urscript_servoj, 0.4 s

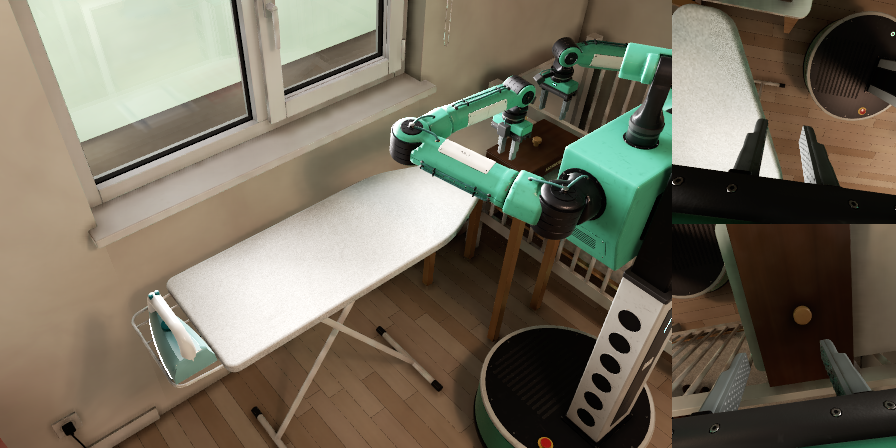R joints 84 61 -74 119 92 -101 -32, 495 -292 210, 0 0 -100, 100 1 0, 70. L joints 96 21 -86 118 98 -93 8, 422 4 221, 0 0 -100, -100 0 0, 32. Torso joints 626. Base. Camera -525 1293 1356, 60 -42 -68, -59 -81 -3
servoj([1.4670, 1.0590, -1.2897, 2.0799, 1.6111, -1.7589, -0.5652]) # right
rq_move(92) # right
servoj([1.6775, 0.3659, -1.4939, 2.0652, 1.7134, -1.6215, 0.1399]) # left
rq_move(180) # left
set_torso([0.626])
set_base([0.000, 0.000, 0.0000])

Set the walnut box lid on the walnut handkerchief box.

halt
